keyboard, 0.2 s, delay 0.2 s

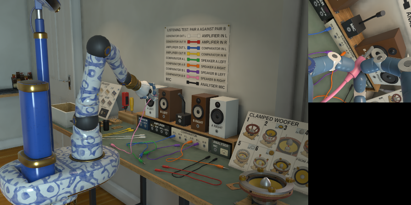R 2 316 1734, 60 48 64, 80 -43 -42, 12, tips 0 -16 132, 9 5 132, -13 8 132. Base. Camera 642, 0 20 98, 100 0 0

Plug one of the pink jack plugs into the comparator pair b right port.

> d29 f37 s3 k2 e1 j2 x12
